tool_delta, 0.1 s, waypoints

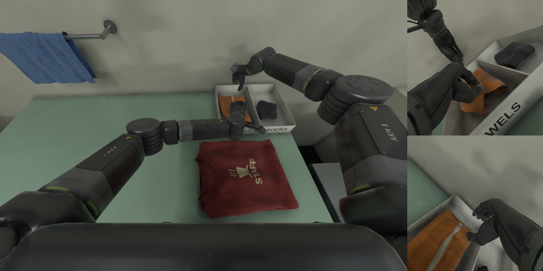R 179 460 624, -1 100 6, -26 -6 96, 45, tips 15 17 124, 21 77 126, 4 77 125, -13 78 122, -28 80 109. L 183 520 470, 15 88 46, -26 48 -84, 2, tips 17 -41 122, 20 -59 126, 5 -58 125, -13 -53 122, -28 -54 109. Base. Head 0 54. Camera 574, 0 84 55, 100 0 0

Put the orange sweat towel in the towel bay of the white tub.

R488499490500501491499t500500500i500501500m500500500r500500500l500500500 L500499498484500501498t501477489i500518493m500508496r500500500l500499500 B500500500 E496497
